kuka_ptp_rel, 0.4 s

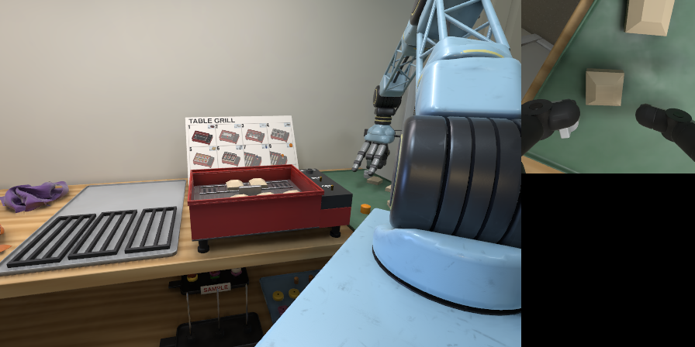R joints 79 51 14 73 -11 60 -146, 334 -765 66, 1 4 -100, 13 99 4, 52, tips 0 -39 161, 30 121 160, 0 37 163, -30 124 157. Torso joints 457. Base. Camera 66 360 372, 57 -76 -30, -80 -60 0

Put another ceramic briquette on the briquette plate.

PTP_REL {A1 -0.01, A2 0.31, A3 -0.02, A4 -0.57, A5 -0.02, A6 0.27, A7 -0.09}
